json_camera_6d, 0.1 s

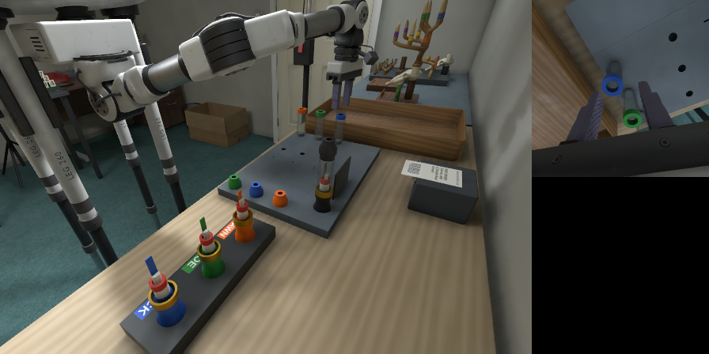R 226 -222 759, 4 85 53, -73 38 -56, 44. Camera 387, -4 -84 -54
{"arm": {"position": [0.226, -0.222, 0.759], "rotation": [0.678, 0.370, -0.636, -0.735, 0.383, -0.560], "gripper": 0.044}}

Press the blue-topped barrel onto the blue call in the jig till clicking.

{"arm": {"position": [0.233, -0.213, 0.773], "rotation": [0.674, 0.374, -0.637, -0.738, 0.388, -0.553], "gripper": 0.044}}
